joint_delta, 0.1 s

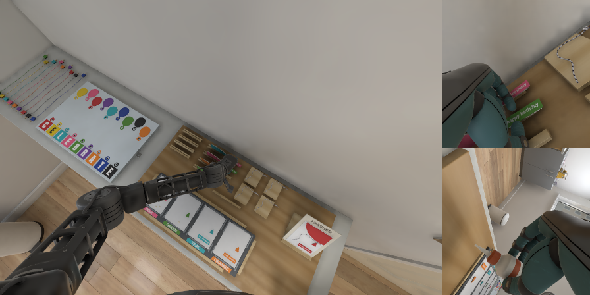R joints -63 72 -44 105 10 46 -111, -58 -234 123, 75 57 -33, -64 74 -19, 27, tips 15 25 125, 24 67 126, 6 68 125, -11 43 55. L joints 34 21 -84 83 7 -43 54, 438 -30 18, 1 0 -100, -84 54 -1, 9, tips 17 -30 106, 18 -64 108, 6 -43 74, -10 -40 66. Torso joints 676. Base. Head 3 69. Camera 216 3 874, 36 2 -93, 4 -100 0

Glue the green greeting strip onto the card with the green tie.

R500500500500500500500485t500508498i500496498m500496499r500500500 L500499500497500501500501t500500500i500501500m500500500r500500500 B500500500 E499500
